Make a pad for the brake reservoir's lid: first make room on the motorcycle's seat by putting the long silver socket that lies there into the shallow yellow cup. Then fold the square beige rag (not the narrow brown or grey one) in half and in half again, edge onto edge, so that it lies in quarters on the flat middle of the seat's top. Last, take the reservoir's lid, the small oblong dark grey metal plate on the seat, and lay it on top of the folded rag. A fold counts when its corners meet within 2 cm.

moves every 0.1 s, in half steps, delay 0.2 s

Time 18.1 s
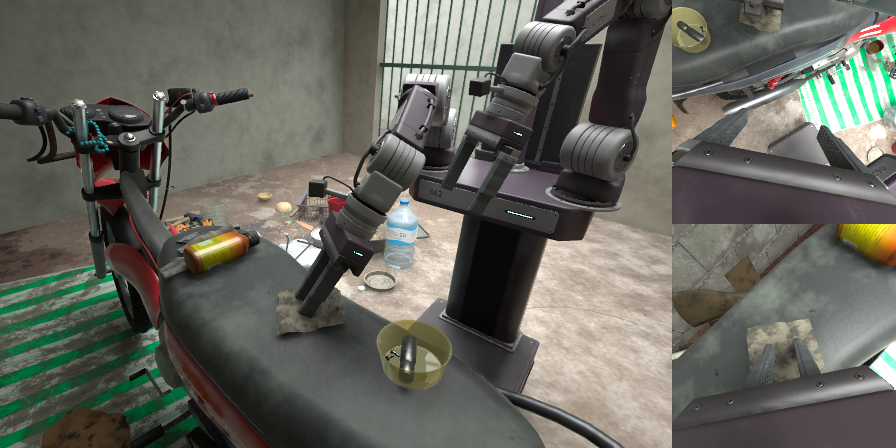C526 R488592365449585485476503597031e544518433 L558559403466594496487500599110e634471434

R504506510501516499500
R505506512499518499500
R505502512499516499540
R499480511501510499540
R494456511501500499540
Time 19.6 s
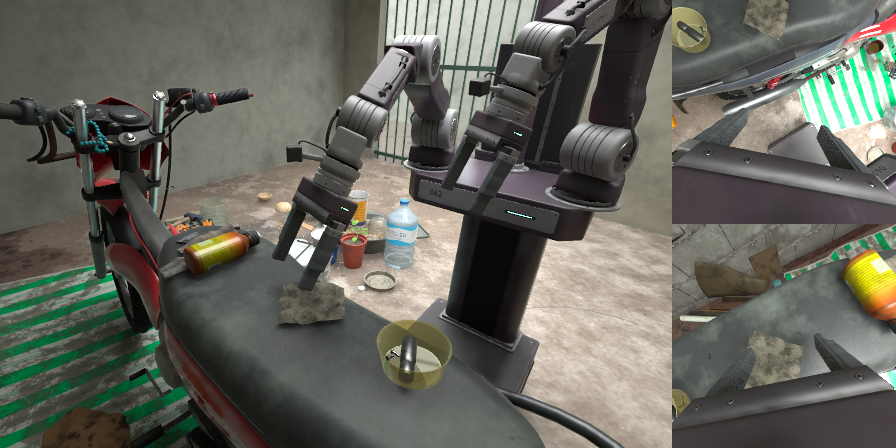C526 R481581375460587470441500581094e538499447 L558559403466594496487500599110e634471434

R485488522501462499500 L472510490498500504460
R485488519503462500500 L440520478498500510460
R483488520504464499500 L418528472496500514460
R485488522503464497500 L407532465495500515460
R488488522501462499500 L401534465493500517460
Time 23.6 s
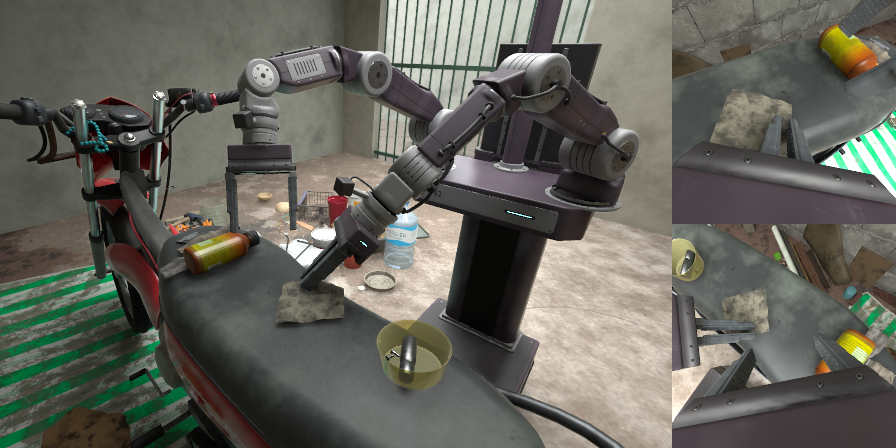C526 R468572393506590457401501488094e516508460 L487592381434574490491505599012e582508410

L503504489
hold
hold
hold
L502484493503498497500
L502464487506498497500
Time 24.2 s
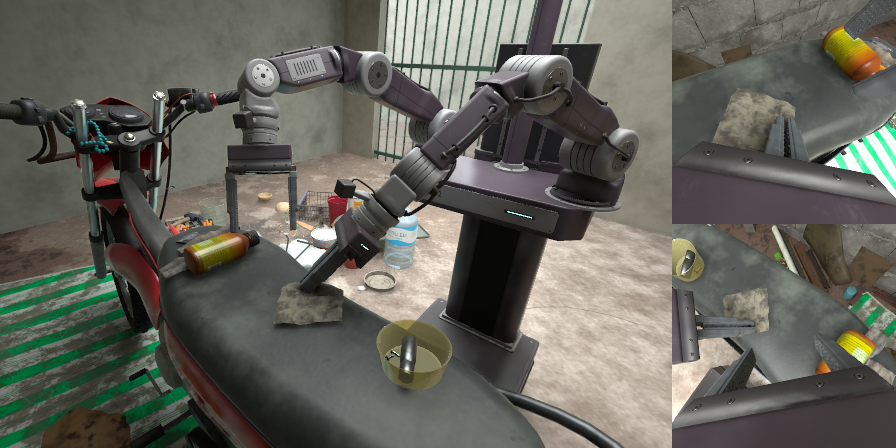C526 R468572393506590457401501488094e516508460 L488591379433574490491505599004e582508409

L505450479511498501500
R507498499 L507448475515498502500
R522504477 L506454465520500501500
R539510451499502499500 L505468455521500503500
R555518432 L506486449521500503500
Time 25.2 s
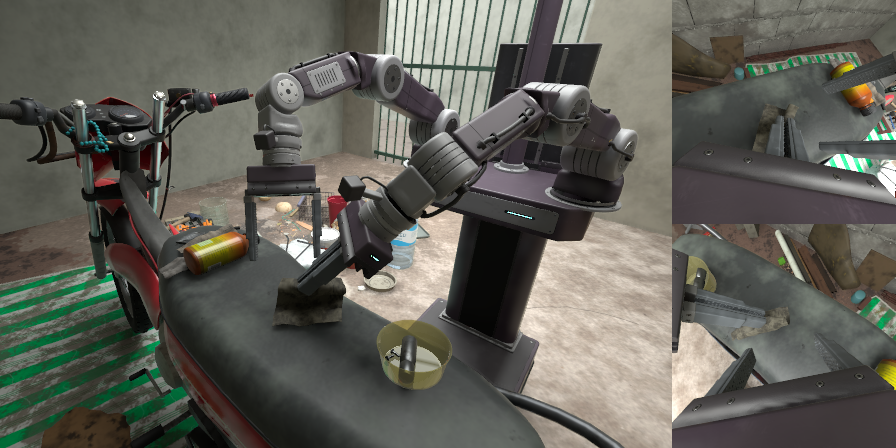C526 R484578373506589455400502491094e524510449 L489582362433574508490480598005e585522394

R524506473 L503518494
L503506500
hold
hold
R503506503501500501500 L498500504492504500500
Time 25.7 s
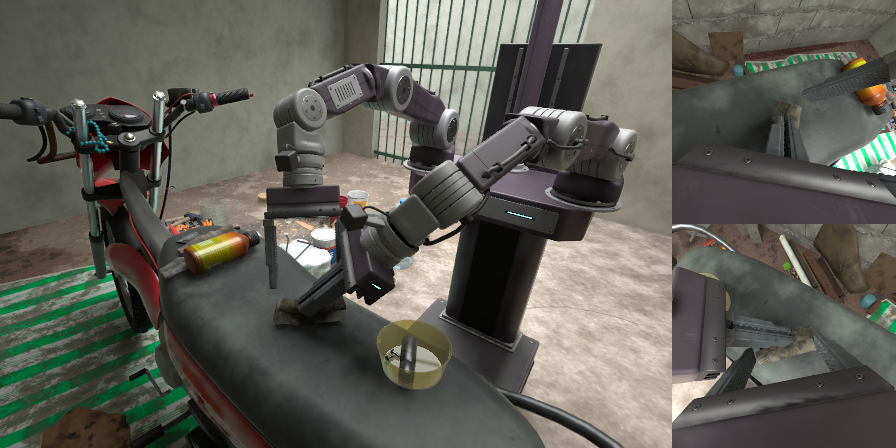C526 R491580364507589454400503492094e526514445 L489587359432573509490479597005e585527393

R504518504501498501500 L496500504484510501500
R505524506503498500500 L494498505482512500500
R503524506503498500500 L494498505483510499500
R504514504
R503504503 L501498501496502498512
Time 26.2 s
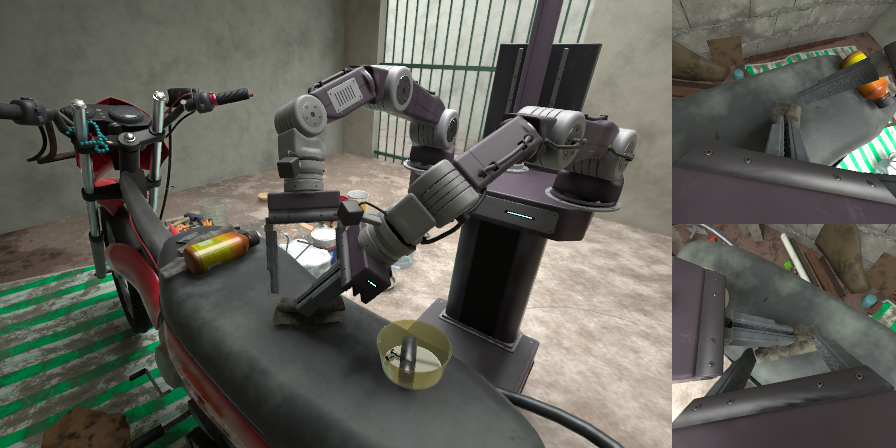C526 R491584365507589455401503490094e526515445 L488588360433574507497489599005e584527394

hold
hold
hold
hold
hold
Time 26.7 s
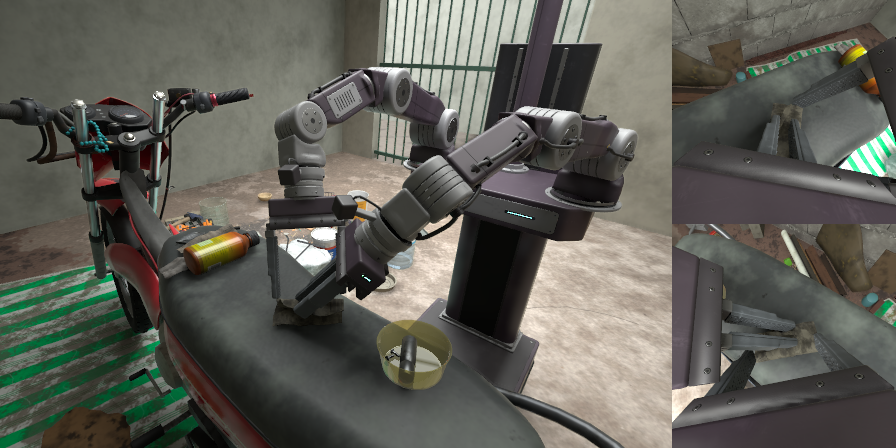C526 R491585365507589455401503490094e526515445 L488587360434575506499492600017e583527394

hold
hold
R503500503 L506498503
hold
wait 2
R502512496
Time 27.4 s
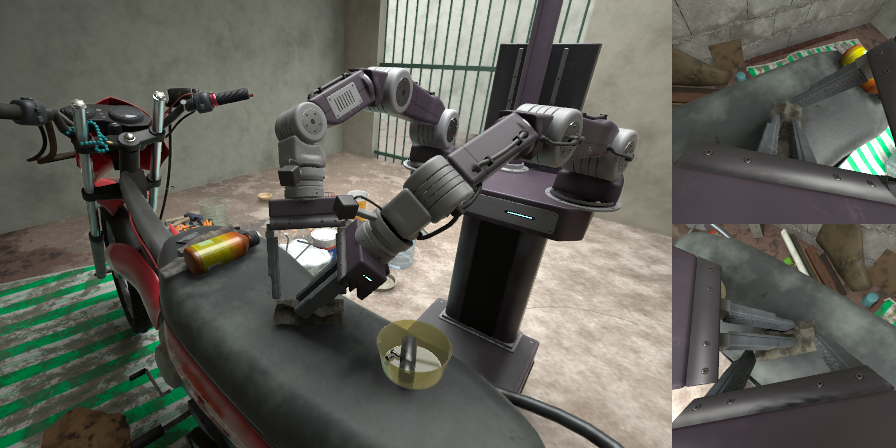C526 R491586365507589455401503490094e526515445 L488587360434575506499492600017e584526394

R500526492
R500528492
R502522496
hold
R503506500501500501500
hold
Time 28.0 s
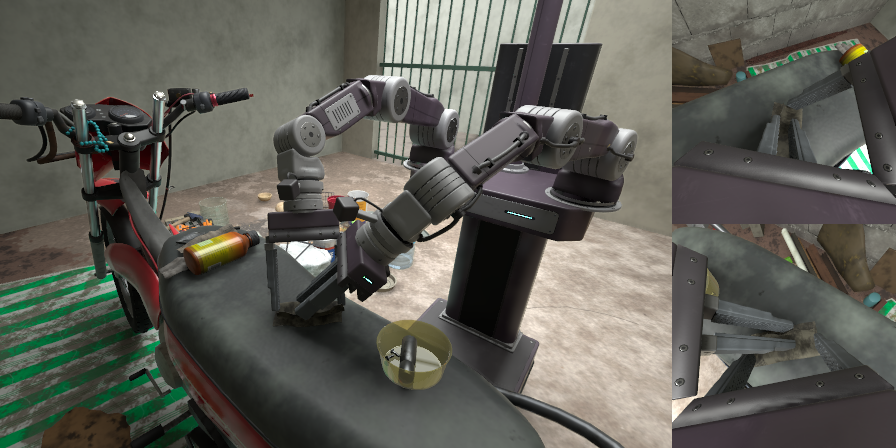C526 R491591363508589455401503490094e525519443 L488588360434574506499491600017e584526394

hold
L511482498499498501506
L522466494
L534460490499498499500
L546466491500498494500
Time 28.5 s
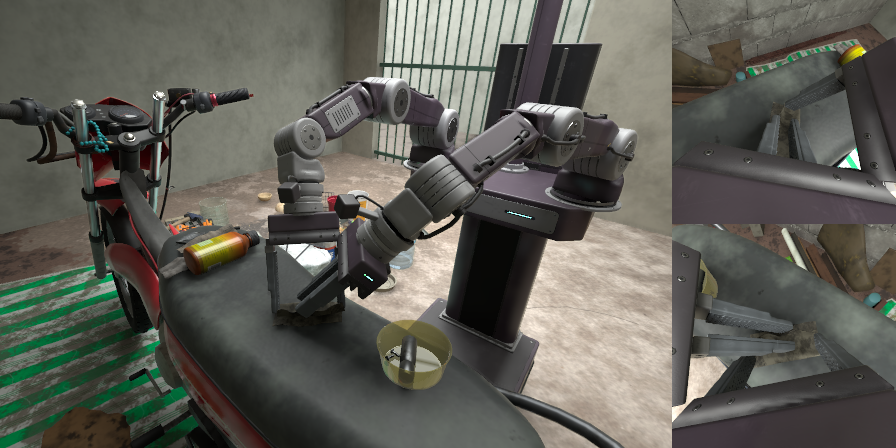C526 R491591363507589455401503489094e525520443 L489585360433574505499492600023e585521395

L567472488500494492500
L589478485501490489500
L599480484499486487500
L601482484499486484500
L601484484499488484500
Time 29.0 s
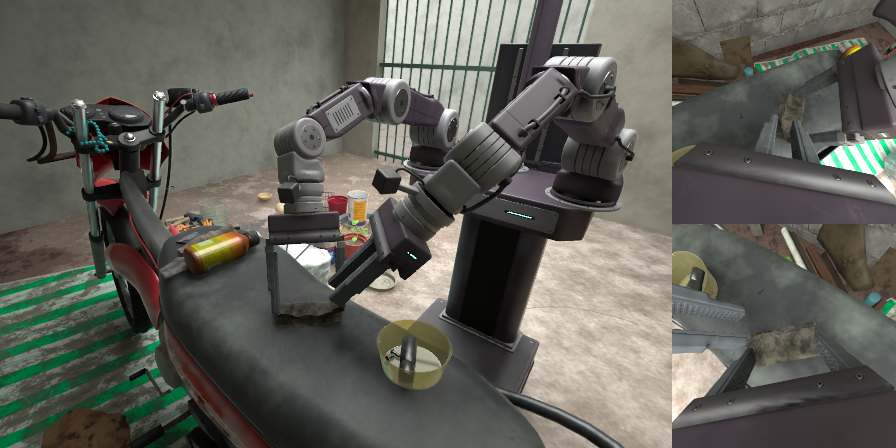C526 R491591363507589456401503490094e525520443 L504578357437577502494492599023e593507396

L601484484499488484500
L603482483499488484500
L603482483501488483500
L601482484501488483500
L601482484499486484500
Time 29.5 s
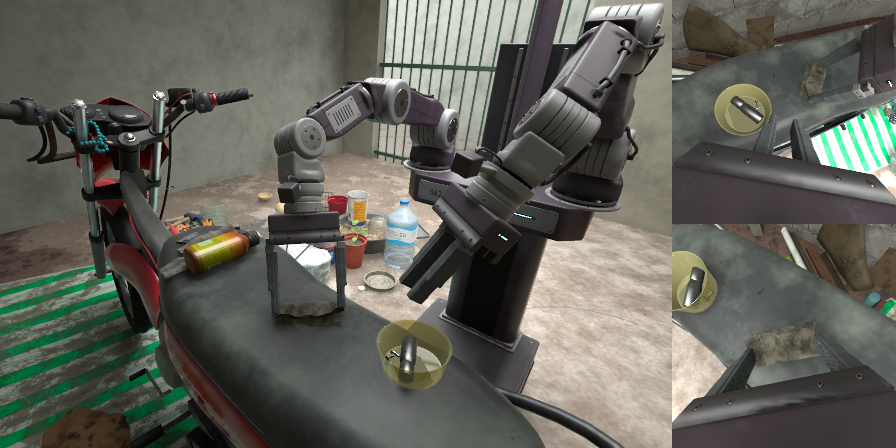C526 R491591363507589456401503490094e525520443 L533573351448585494479495598023e609489401

L603482483499486484500
L599482484499488484500
L584486486501490486500
L564488491501492489500
L536494495499494493500
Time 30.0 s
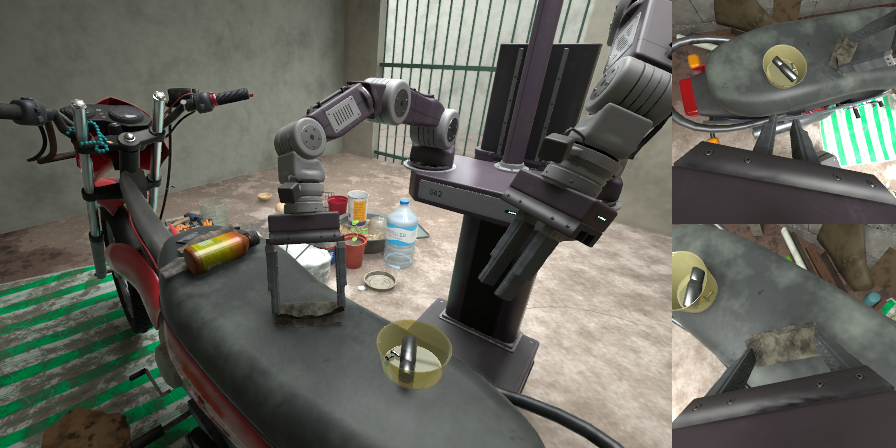C526 R491591363507589456401503490094e525520443 L557568348459590488469498595023e618482405

L511498498
hold
L500498500
hold
hold
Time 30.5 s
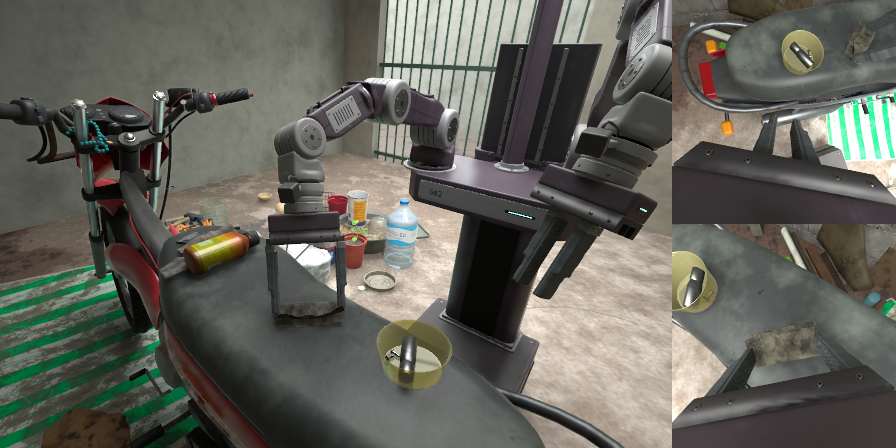C526 R491591363507589456401503490094e525520443 L566567346464592487465500594023e621480406

hold
L500498500
hold
L500500500
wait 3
R503502500
R501504499500500500490
R501504499500500500490
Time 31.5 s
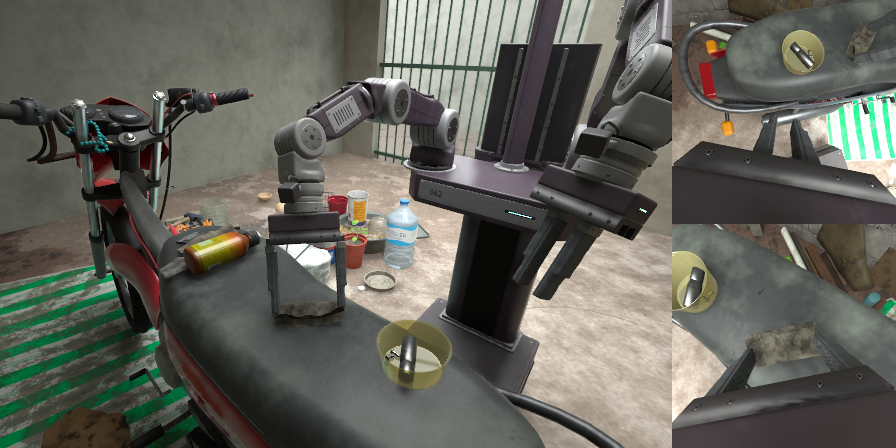C526 R491591363507589456401503490094e525520443 L565567346464592487465500594023e621481406

R503504500500500500490
hold
R501506499
hold
R501504499500500500490
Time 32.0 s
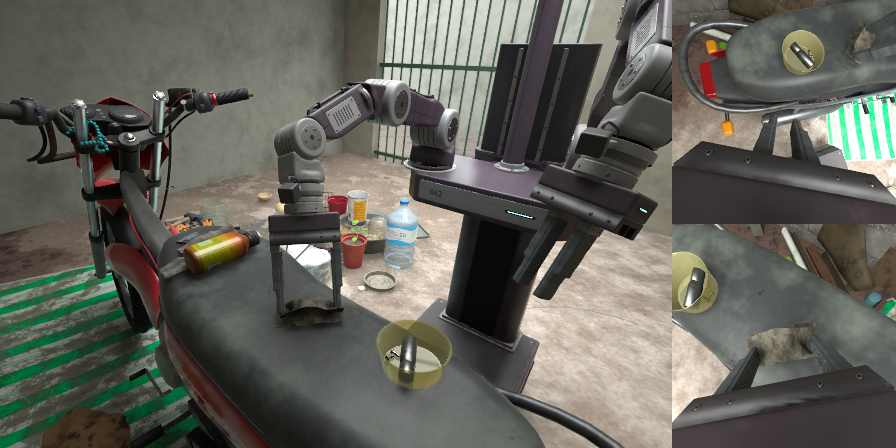C526 R491592363508589456401503490079e525521443 L565567346464592487465500594023e621481406

R501506499501500499490
R500506500501500499490
R501506501500500500490
R501506501500500500503
R503506500
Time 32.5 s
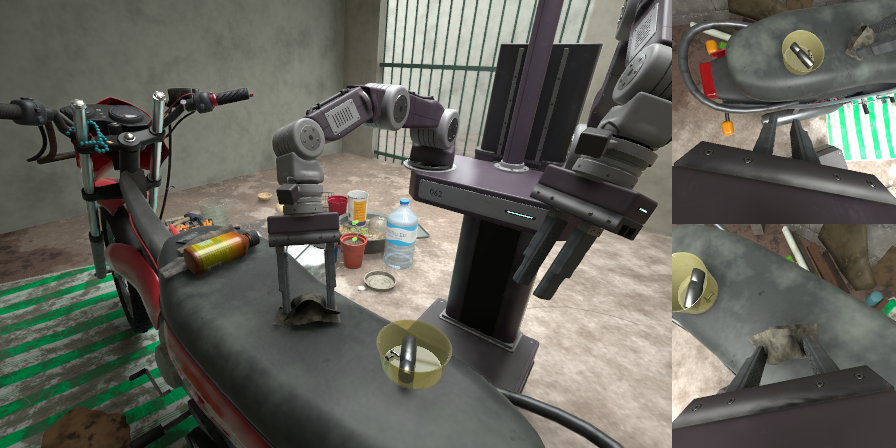C526 R491592363508589456401504489059e525522442 L565567346464592487465500594023e621481406

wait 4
R503504500
R501502501
hold
hold
R501500501500500500490
hold
hold
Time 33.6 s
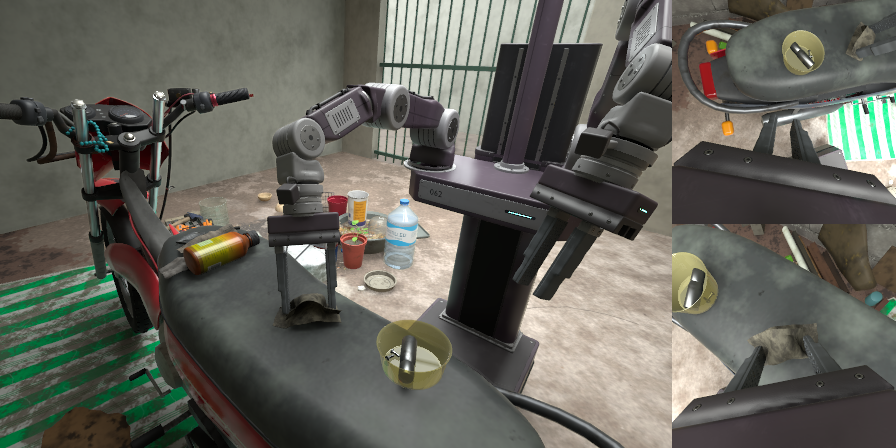C526 R491592363508589456401504489062e525522442 L565567346464592487465500594023e621481406

R503500503
R503500503500500500490
R501500501500500500490
R501500501500500500497
hold
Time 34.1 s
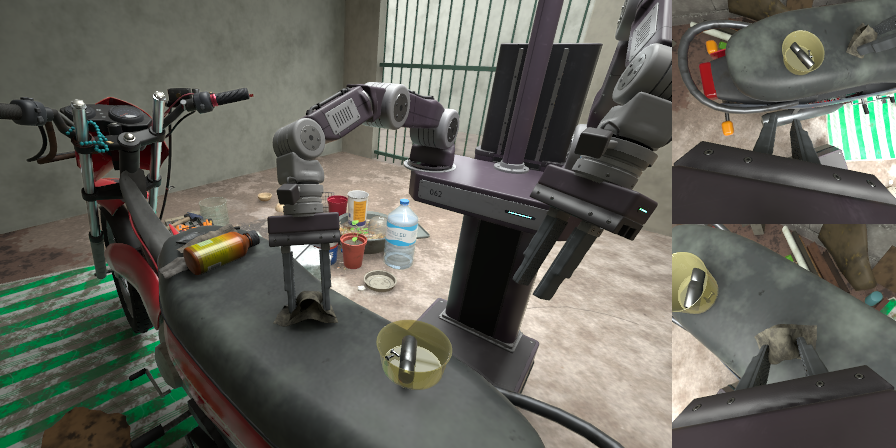C526 R491592363508589456401504489043e525522442 L565567346464592487465500594023e621481406

hold
R501502501
hold
hold
R501502501500500500516
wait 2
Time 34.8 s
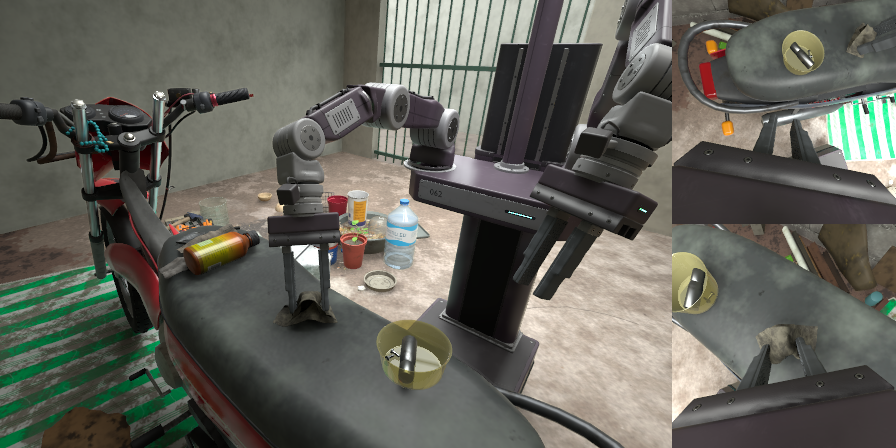C526 R491592363508589456401504489040e525522442 L565567346464592487465500594023e621481406

hold
R503502500500500500517
hold
R501502501
hold
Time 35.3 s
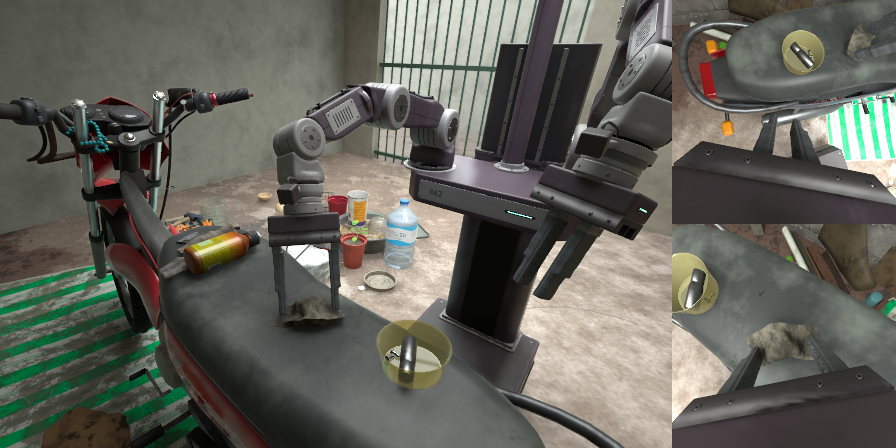C526 R491592362508589456401504489072e525522442 L565567346464592487465500594023e621481406

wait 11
R503500500499500501500
hold
R501502501
R501502501
hold
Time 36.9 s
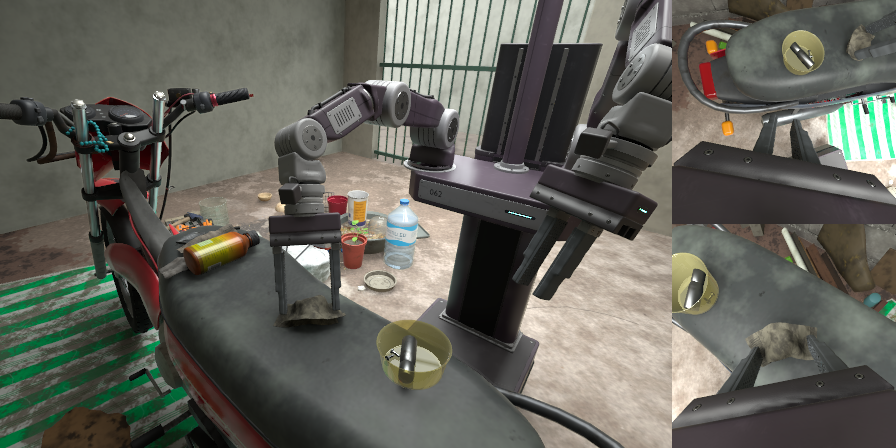C526 R491592362507589455401503489073e525521443 L565567346464592487465500594023e621481406

hold
R501500501
hold
R501502501
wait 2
R500500500503500500500
hold
R503502500
hold
R501500501
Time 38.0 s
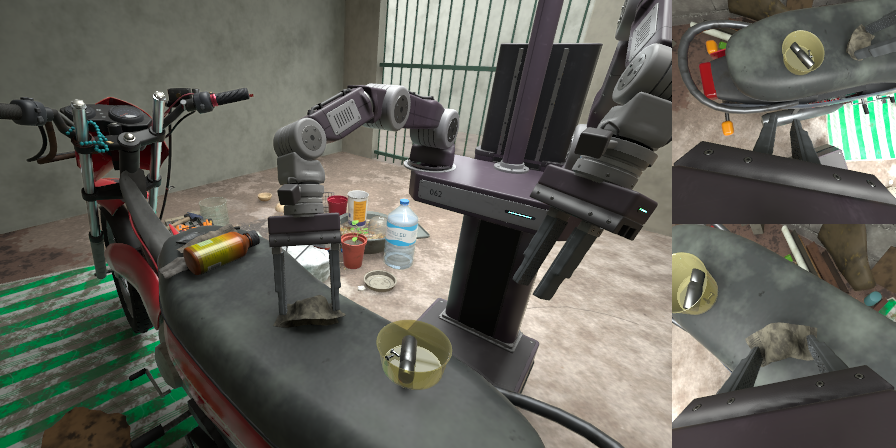C526 R491592362508590457401503489073e525523442 L565567346464592487465500594023e621481406

hold
R501502501
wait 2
R500500500
R500500500501500499500
hold
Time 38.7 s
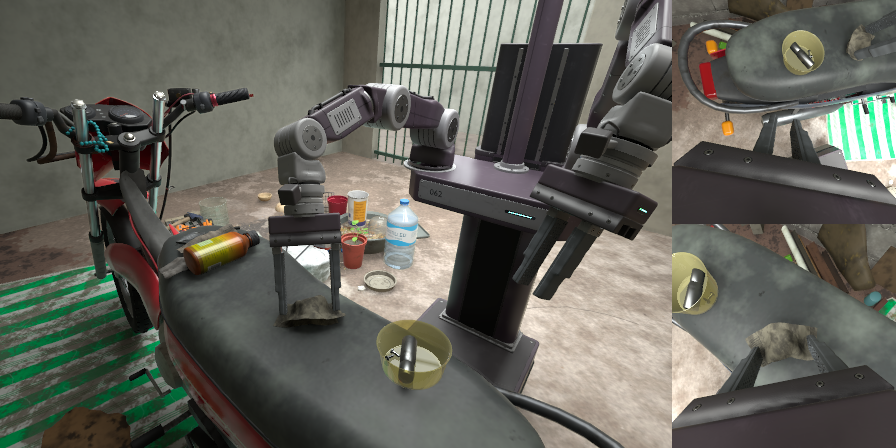C526 R491592362507590457401503489073e525522442 L565567346464592487465500594023e621481406

R501502501
hold
R501500501
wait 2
R501502501
hold
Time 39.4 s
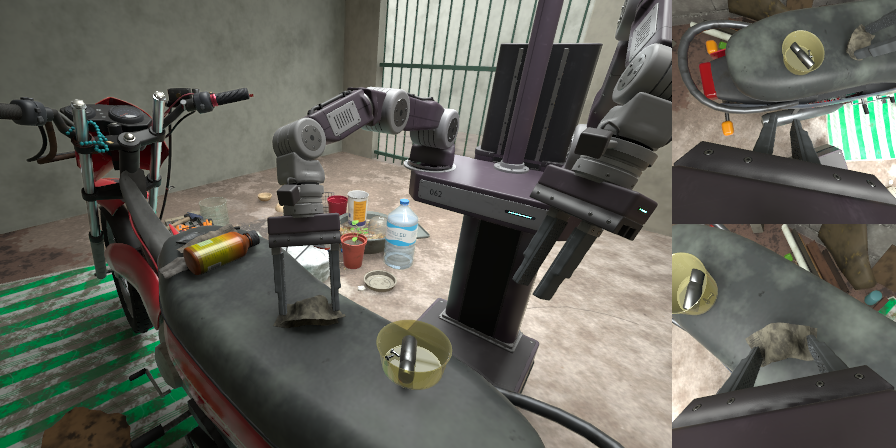C526 R491592362508590457401504489072e525524442 L565567346464592487465500594023e621481406

R501500501
hold
R501502501
hold
hold
R501500501499498499512
hold
R501500501500500500500
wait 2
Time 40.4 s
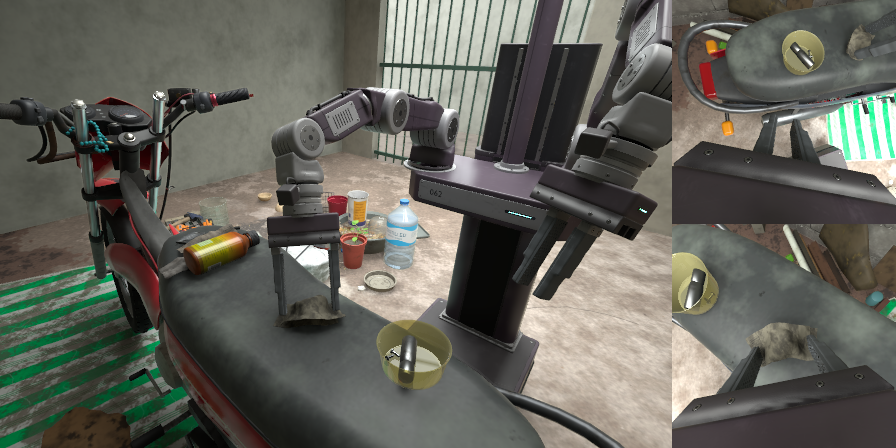C526 R491591362508590457401504489084e525524442 L565567346464592487465500594023e621481406

hold
hold
hold
hold
hold
hold
hold
hold
hold
R501500501
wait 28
R501500501501500499500
hold
hold
hold
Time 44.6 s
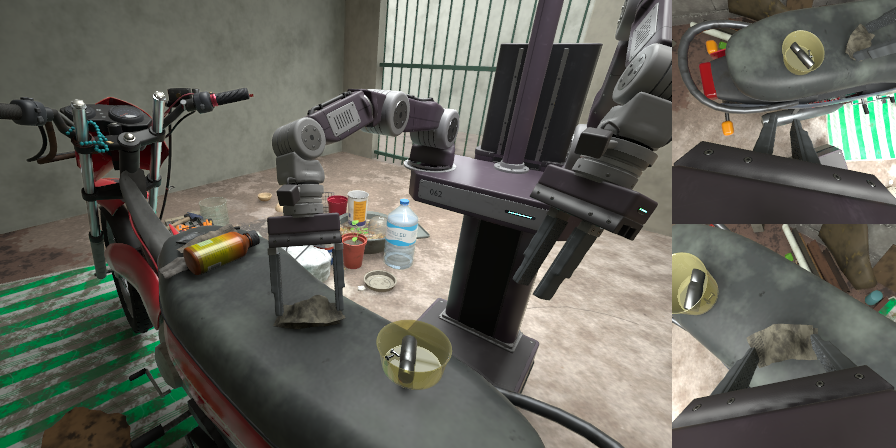C526 R491591362508590458401504489084e524526441 L565567346464592487465500594023e621481406

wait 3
R501500501500500500500
hold
hold
R501490501
R501484504
R501486504
hold
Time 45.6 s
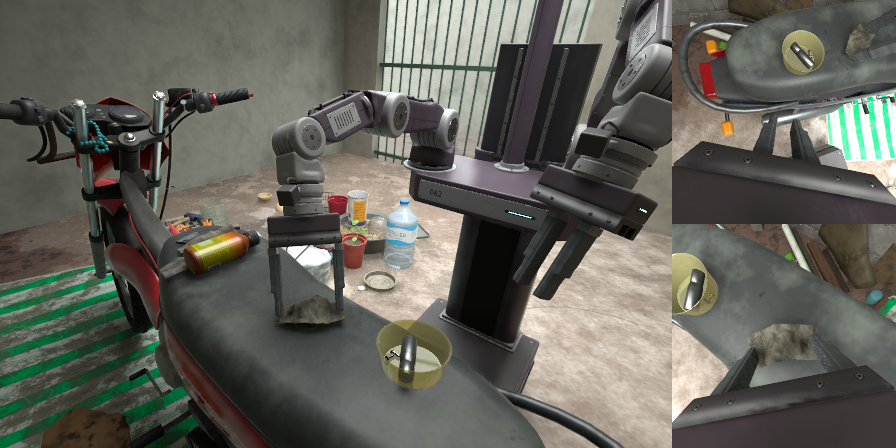C526 R491591362508590458401504489085e525526441 L565567346464592487465500594023e621481406

hold
hold
R499500496493500498526
R495500494487500498500
R493500495489502499500
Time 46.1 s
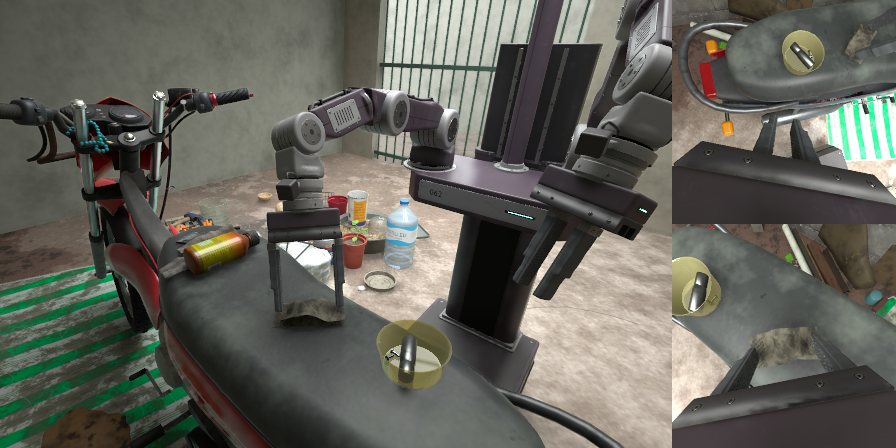C526 R491590361509590456401504489085e524525442 L565567346464592487465500594023e621481406

R496504498492502500500
R500510500
R501510501
R501506501
hold
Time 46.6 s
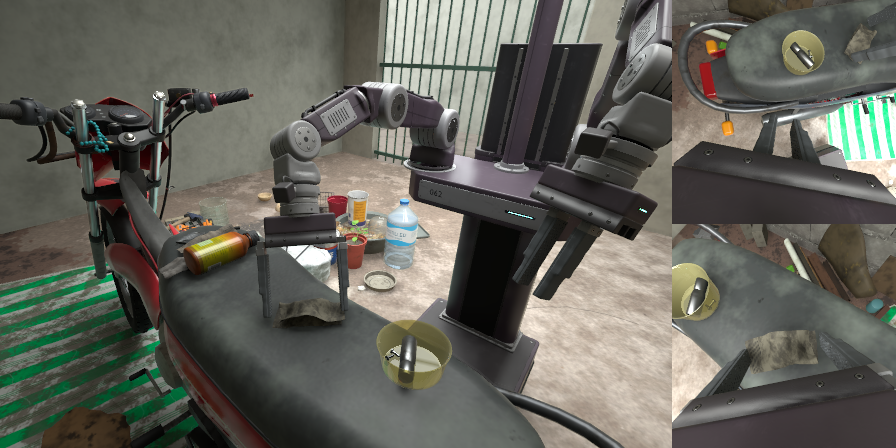C526 R490591360509587451401504489110e524522443 L565567346464592487465500594023e621481406

R501504501
hold
R501504501500500500488
R507504502
R513504502500500500476
R517504504
R514504504501500499490
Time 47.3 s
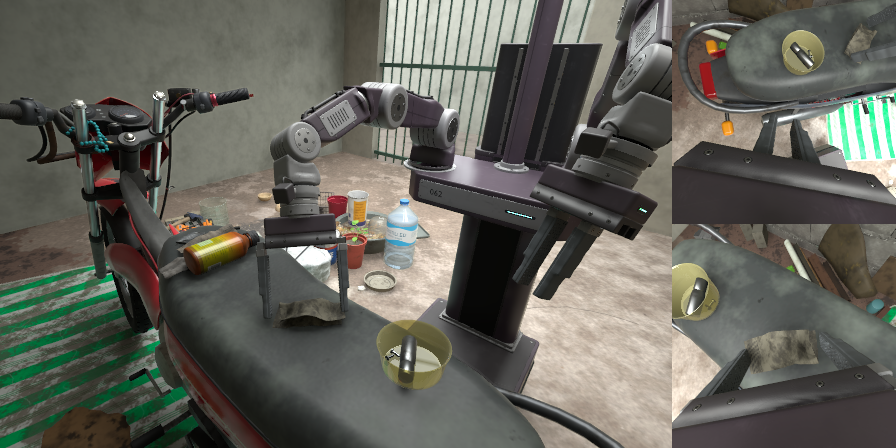C526 R490591361509586450401505490108e524522443 L565567346464592487465500594023e621481406

R517504504501500499490
R517504504501500499490
R518504502501498499490
R515504502501498499495
hold
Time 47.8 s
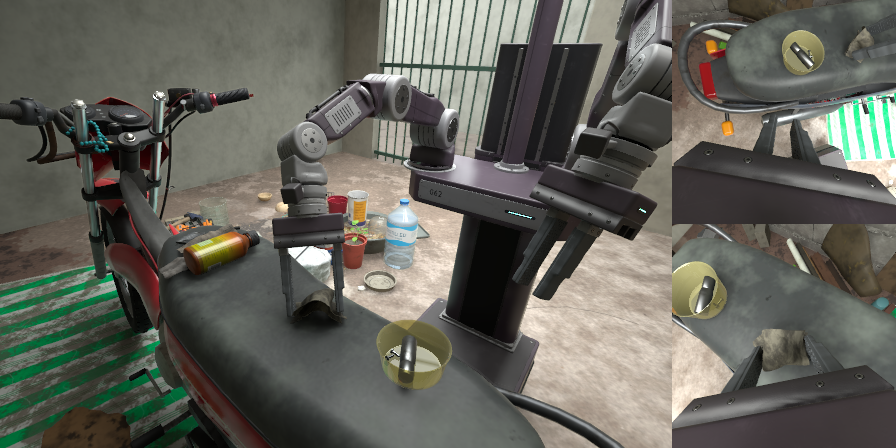C526 R494591361511586450401506490066e525518444 L565567346464592487465500594023e621481406

R507502502
hold
hold
hold
R510502502501500501490
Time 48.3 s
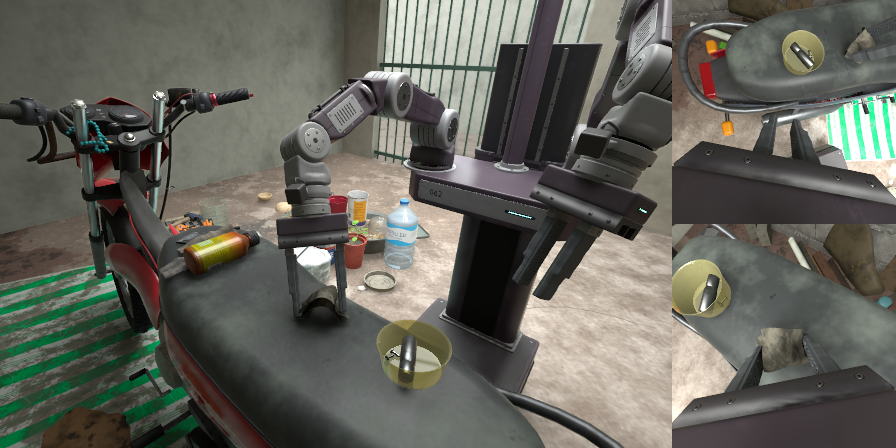C526 R496592361511586451401507489061e526517444 L565567346464592487465500594023e621481406

R515502502501500501490
R518502502500500500490
R515502502500500500490
R517502504500500500490
R514502504500500500490
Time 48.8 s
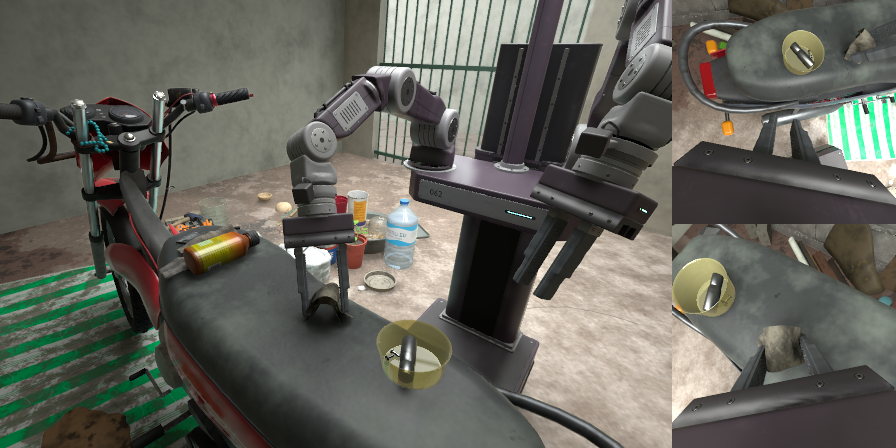C526 R498591361511586451401507489041e527514444 L566567346464592487465500594023e621481406

R513502502501500499490
R507504502501500499493
hold
hold
R507502502501498501490
